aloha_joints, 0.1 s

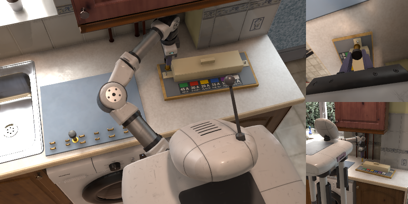R joints -37 113 85 90 66 94 -140, 754 -108 147, -1 -1 -100, 100 -9 -1, 28. Torso joints 614. Base. Camera -58 200 1252, 49 -14 -86, -30 -95 -1
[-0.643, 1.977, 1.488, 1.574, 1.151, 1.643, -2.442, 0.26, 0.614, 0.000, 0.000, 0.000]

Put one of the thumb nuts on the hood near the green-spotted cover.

[-0.626, 1.967, 1.507, 1.564, 1.162, 1.630, -2.452, 0.00, 0.614, 0.000, 0.000, 0.000]
